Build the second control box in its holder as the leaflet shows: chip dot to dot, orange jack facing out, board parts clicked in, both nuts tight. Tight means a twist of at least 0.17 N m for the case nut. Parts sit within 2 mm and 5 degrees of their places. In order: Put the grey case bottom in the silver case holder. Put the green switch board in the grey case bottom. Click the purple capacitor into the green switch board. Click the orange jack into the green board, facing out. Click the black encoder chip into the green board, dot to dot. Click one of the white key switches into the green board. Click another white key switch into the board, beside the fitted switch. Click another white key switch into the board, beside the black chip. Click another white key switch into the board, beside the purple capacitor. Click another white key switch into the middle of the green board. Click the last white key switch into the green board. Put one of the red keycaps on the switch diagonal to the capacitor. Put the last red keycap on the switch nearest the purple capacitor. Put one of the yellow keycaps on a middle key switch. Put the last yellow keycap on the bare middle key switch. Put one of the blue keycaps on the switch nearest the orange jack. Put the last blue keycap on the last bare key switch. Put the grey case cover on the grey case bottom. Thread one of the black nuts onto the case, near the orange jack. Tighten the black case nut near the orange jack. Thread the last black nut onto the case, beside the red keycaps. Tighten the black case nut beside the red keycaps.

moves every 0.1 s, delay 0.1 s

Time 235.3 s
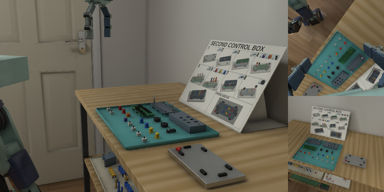C514 R459516525500600500528500596138e393406482

hold
B505497500
B515492500
B526486501
B529484501
B521488500
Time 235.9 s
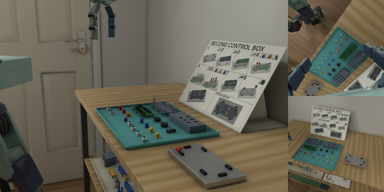C514 R465516519500600500527500596138e398406477

hold
hold
hold
hold
hold
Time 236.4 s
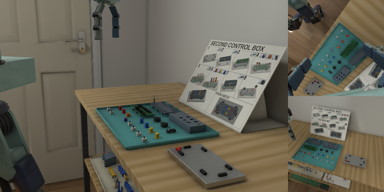C514 R468516517500600500527500596138e402406473

hold
R504502502500506500460
R509505503500513500460
R518510506500516500460
R526514509500516500460
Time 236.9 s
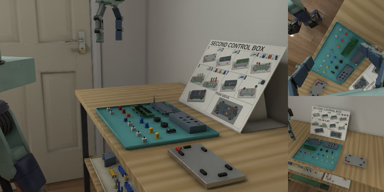C514 R471517518500600500539500592121e404407475

R534519512500517500464
R539524515500517500500
R541527515500516499500
R541529515500515499500
R541531515501515499500
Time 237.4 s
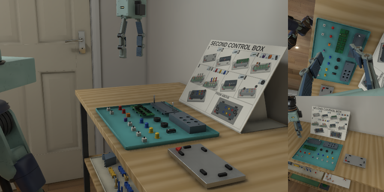C514 R490529525499600499566501575078e419416489

R540534515501515499500
R538537513501515499500
R534538512501514498500
R530540510500515498500
R523539509500514499500
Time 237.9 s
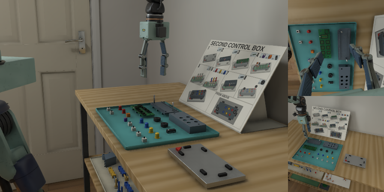C514 R510549533499600499584501554078e437436501

R515535506501512499500
R509530503501510498500
R504521501501506498500
R501514501501503499500
R500507500
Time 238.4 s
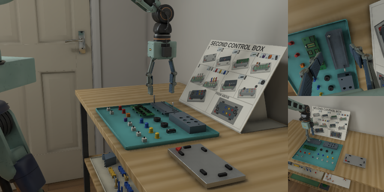C514 R516565535500600500593500538078e445450507

hold
hold
R500500500
R500502500
R501509501500501500500
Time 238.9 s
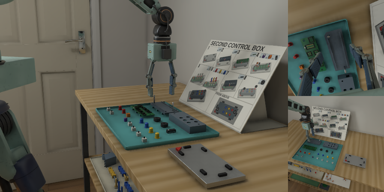C514 R516566535500600500593500537078e446451507

R502516501
R502518501
R501516500
R500513500
R500511500
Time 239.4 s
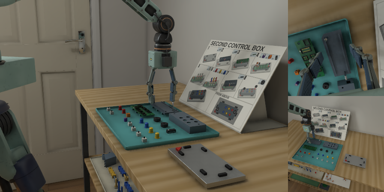C514 R516574536500600500593500536078e448456508

R500507500
R500505500
R500503500
hold
hold
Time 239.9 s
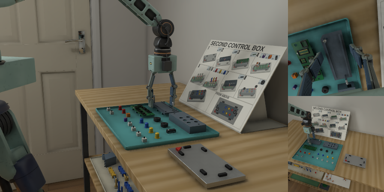C514 R516577536500600500593500536078e449458508

R500500500500500500460
R500500500500500500460
R500500500500500500460
R500500500500500500460
R500500500500500500490
R500500500500500500490
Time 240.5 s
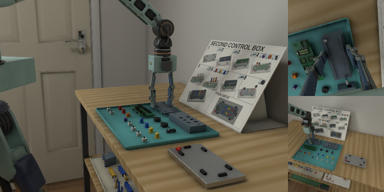C514 R516577536500600500593500536057e449458508

R501496498500500500490
R501489494
R502485483
R503485470
R506487458
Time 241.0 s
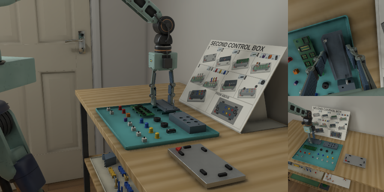C514 R517574532500600500593500536057e448454506

R507489451
R506492447e505487479
R507493446
R507495446
R507496445
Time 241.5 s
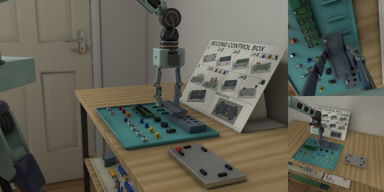C514 R521568506500600501593500537057e451446494

R507497445
R507497445
R507498446
R507499445499500500500
R507499445
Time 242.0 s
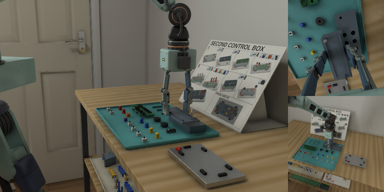C514 R526567476500600500593500537057e456443479

R507500445
R507501446
R507502446
R507503446
R506505449
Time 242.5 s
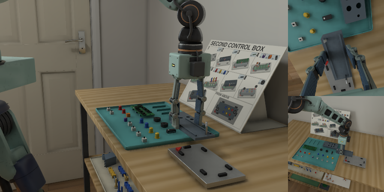C514 R530567446499600500593500537057e461446463

R506506455
R505508463
R503509474
R502511486
R501509495
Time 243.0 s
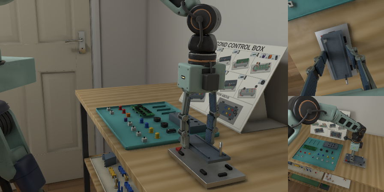C514 R534571424499600500593501537057e465453450

R500504499
R500500500
hold
hold
R501502500498500503500
R502505500497500505500
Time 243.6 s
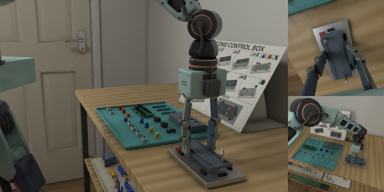C514 R534573423500600500593500537057e466454450

R502506501496500506500
R501504500496500505500
R501502500
R501502501
R502501502
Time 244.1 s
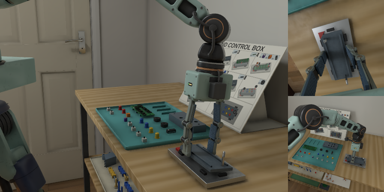C514 R535576423491599494593510536057e469462453

R502500504
R501501503502500498500
R500502502503500496500
R500502501504500494500
R500502501503500495500
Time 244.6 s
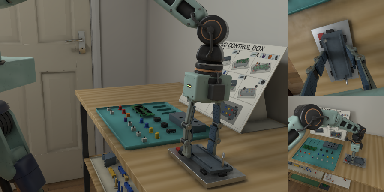C514 R535576423494600496593507537057e469460452

R500502500502500497500
R500502499502500498500
R500502499
hold
hold
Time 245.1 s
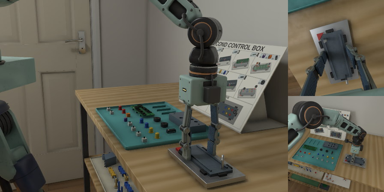C514 R535577423500600500593500537057e467457449

hold
R500500500500500500511
hold
hold
hold
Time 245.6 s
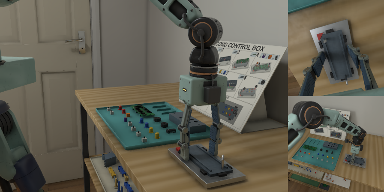C514 R535577423500600500593500537068e467457449

R500499500
R500492500
R500483501
R498475506500500500497
R495472514
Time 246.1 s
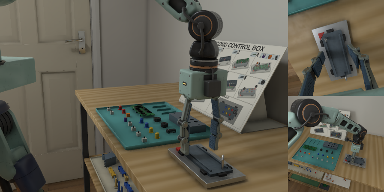C514 R535572423500600500593500537068e466455449

R490477530
R486485543
R484492549
R483495549
R482497550
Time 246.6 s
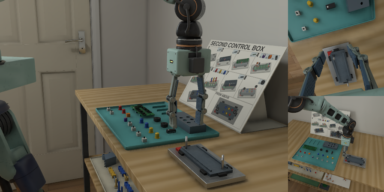C514 R527563443500600500593500537065e459442460

R482498552
R483499551
R484500549e488493529
R484501549
R482502552
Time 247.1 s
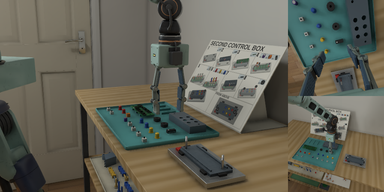C514 R517562470500600500593500537065e451435475

R483502549
R483502551
R483503550
R483504551
R483505550
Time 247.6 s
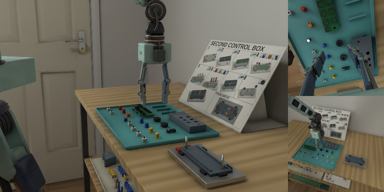C514 R507564498500600500593500537065e444433489

R483506550
R484507546
R486508542
R489510536
R491511527
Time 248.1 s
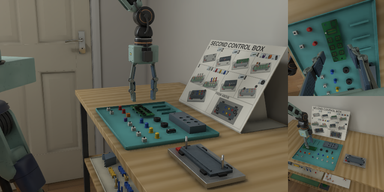C514 R498568523500600500593500537065e437436502

R494511516
R497510508
R499506502
R500502500
hold
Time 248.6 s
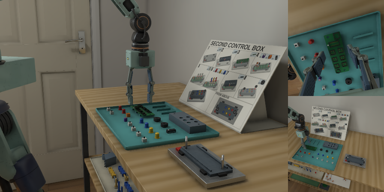C514 R495572529500600500593500537065e437440507

hold
R500506500
R500512499
R500513499
R500509500
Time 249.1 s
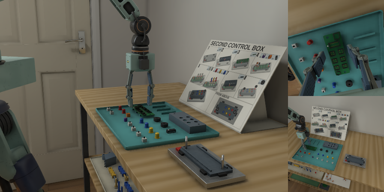C514 R496576528500600500593500537065e438442507

R500506500
R500505500
hold
hold
R500499500500500500460
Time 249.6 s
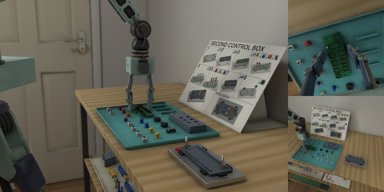C514 R495578529500600500593500537065e439444508

R500500500500500500460
R500500500500500500460
R500500500500500500460
R500500500500500500460
R500500500500500500490
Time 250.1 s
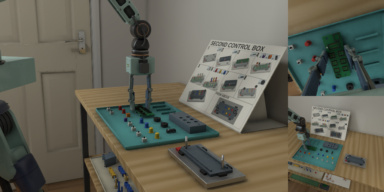C514 R495578529500600500593500537048e439444508

R501499500500500500490
R501493497500500500490
R503486491
R507483479
R511484467
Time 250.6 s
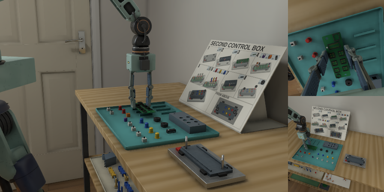C514 R497574526500600500593500537048e439442506

R514486458
R516487452
R517489449
R518490448
R518492447
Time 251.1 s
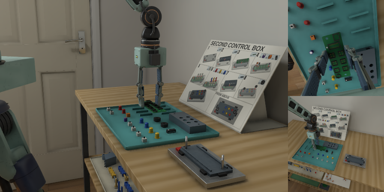C514 R506567501500600500593500537048e443435493

R518492448
R517493449
R518494449
R518495448
R518495448
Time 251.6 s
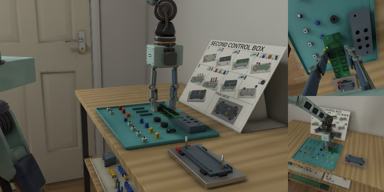C514 R516563473499600500593500537048e450435479

R517496449
R517497448
R518498447
R518499448
R517501450499500499500
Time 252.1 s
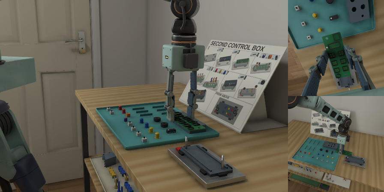C514 R526562445499600500593501537048e457439464

R516502454
R513504462
R510506470
R506509481
R503510492
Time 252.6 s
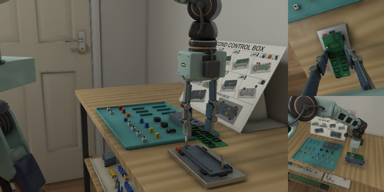C514 R534564424500600500593500537048e463448451

R502506498
R501502500
R500500500
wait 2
R500501500
R500503500
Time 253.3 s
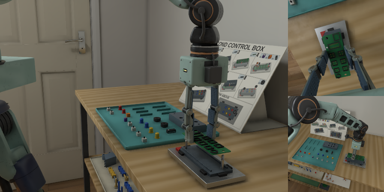C514 R535566423500600500593500537048e464450450

R500504500
R501503500
R500502500
hold
R499501500
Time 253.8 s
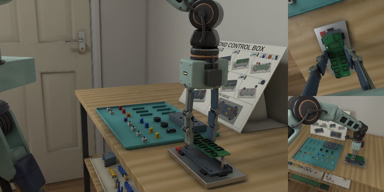C514 R535568423500600500593500537048e465451450

hold
R500501500
R500502499
R500504500
R501505500
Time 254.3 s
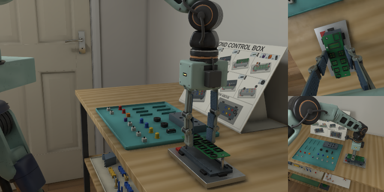C514 R535569423500600500593500537048e465452450

R501505500
R501504500
R500503501
hold
R499501501
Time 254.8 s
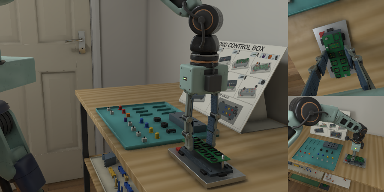C514 R535571423500600500593500537048e465453449

R499501500
R500501499
R500501499
R500502500
hold
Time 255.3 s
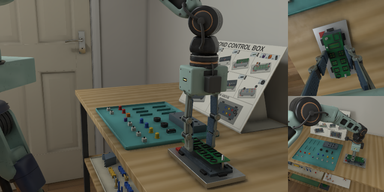C514 R535571423500600500593500537048e465453449

hold
R500500500
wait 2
R500503500
R500506500
R500507500
R500506500
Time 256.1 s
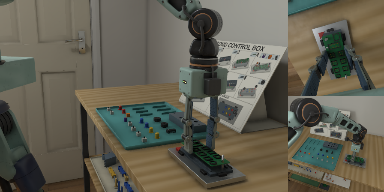C514 R535573423500600500593500537048e466454449

R500505500
R500504500
hold
R500501500
hold
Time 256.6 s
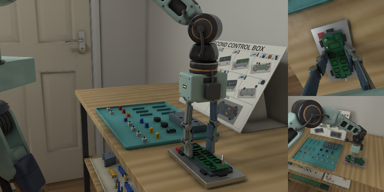C514 R535575423500600500593500537048e467456449

hold
hold
R500500500500500500510
hold
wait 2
R500498500
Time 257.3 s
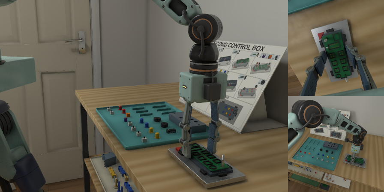C514 R535575423500600500593500537058e467456449

R500491500
R499484501500499500472
R496480507500494500500
R491479514500489500500e490479511
R482483527500487500500
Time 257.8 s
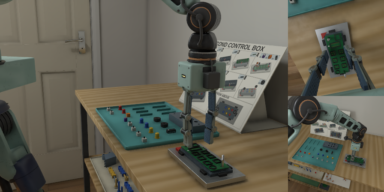C514 R533568425500600500591500542041e464451450

R475488539500487500500
R472492545500488501500
R471495546500489501500
R470497546500490501500
R470498545500490501500
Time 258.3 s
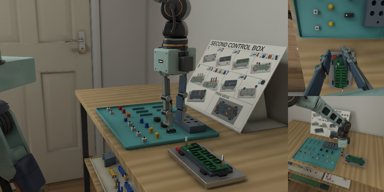C514 R519563446501600500579499562030e455436461

R470500547500490501500
R471501546500491501500
R470502546500491501500
R470504546501491501500
R470505546501490501500
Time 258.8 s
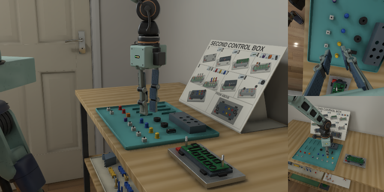C514 R502563471501600499566500575030e444427472

R471506545500490500500
R473507542500489500500
R476509538500489501500
R482510529500489501500
R486512521501489501500
